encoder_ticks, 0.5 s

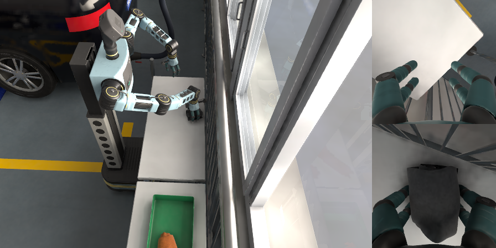R joints 66 -9 -101 43 -103 66 -51, 498 63 16, 4 3 -100, 32 -95 -2, 75, tips 18 -45 131, 19 46 131, -19 45 131, -19 -45 131. L joints 84 91 -108 125 76 -70 -16, 337 369 124, 0 0 -100, -62 78 0, 60, tips 18 39 131, 19 -38 132, -19 -39 131, -19 38 131. Torso joints 728. Base. Camera 459 -1157 1462, 0 62 -79, 100 3 2
2802,1942,895,2538,880,2794,1465,75,18,-45,131,19,46,131,-19,45,131,-19,-45,131,3003,3088,817,3468,2908,1246,1869,60,18,39,131,19,-38,132,-19,-39,131,-19,38,131,728,0,0,2048

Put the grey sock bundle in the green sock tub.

2802,1942,895,2537,880,2794,1465,33,18,-28,130,19,22,129,-19,24,129,-19,-24,129,3003,3087,817,3467,2908,1246,1868,61,18,39,131,19,-38,132,-19,-39,131,-19,39,131,728,0,0,2048
